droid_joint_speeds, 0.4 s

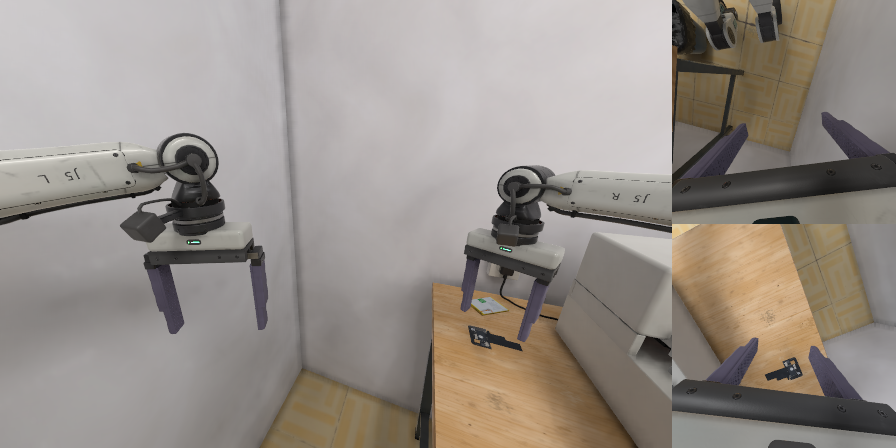R joints 128 47 -124 81 -64 90 -97, 507 -336 150, -1 0 -100, 84 55 -1, 88. L joints 121 33 -102 87 -65 97 -127, 479 168 192, 0 0 -100, 0 100 0, 128. Torso joints 196. Base. Head -4 18. Camera 163 -6 460, 95 -6 -31, -6 -100 0

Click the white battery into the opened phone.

[-0.61, -0.27, 0.04, -1.02, -0.02, -0.17, 1.07, 0.34, 0.00, 0.00, 0.00, 0.00, 0.00, 0.00, 0.00, 0.00, -0.001, 0.000, 0.000, 0.000, 0.00, 0.00]
